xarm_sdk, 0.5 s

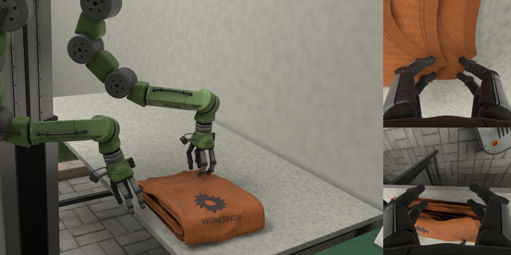R 364 -19 55, 33 13 -93, -79 58 -20, 87, tips 19 -51 147, 18 52 147, -18 51 147, -18 -51 146. L 453 295 76, 0 0 -100, -84 54 0, 44, tips 19 30 147, 18 -31 146, -18 -30 146, -18 30 147. Base. Camera 1046 -1095 775, -39 85 -34, 89 44 8
right.set_servo_cartesian([364.1, -19.2, 55.3, -167.8, 17.1, -122.4])
right.set_gripper_position(588)
right.move_thumb(18.5, -51.1, 147.0)
right.move_index(18.4, 52.1, 146.8)
right.move_middle(-18.4, 51.0, 146.6)
right.move_ring(-18.4, -50.9, 146.5)
left.set_servo_cartesian([452.7, 295.1, 75.7, -179.8, -0.1, -122.7])
left.set_gripper_position(298)
left.move_thumb(18.6, 29.6, 146.6)
left.move_index(18.4, -30.6, 146.2)
left.move_middle(-18.4, -30.2, 146.1)
left.move_ring(-18.4, 29.7, 146.6)
base.move(0.0, 0.0, 0.0)

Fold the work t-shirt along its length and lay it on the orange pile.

right.set_servo_cartesian([366.4, -7.5, 95.9, -167.9, 14.6, -122.3])
right.set_gripper_position(383)
right.move_thumb(18.5, -39.2, 147.0)
right.move_index(18.4, 30.5, 146.8)
right.move_middle(-18.4, 29.6, 146.6)
right.move_ring(-18.4, -30.4, 146.5)
left.set_servo_cartesian([452.7, 295.3, 83.7, -179.9, 0.0, -122.7])
left.set_gripper_position(299)
left.move_thumb(18.6, 29.7, 146.6)
left.move_index(18.4, -31.5, 146.4)
left.move_middle(-18.4, -30.3, 146.1)
left.move_ring(-18.4, 30.4, 146.5)
base.move(-0.1, 0.0, 0.0)
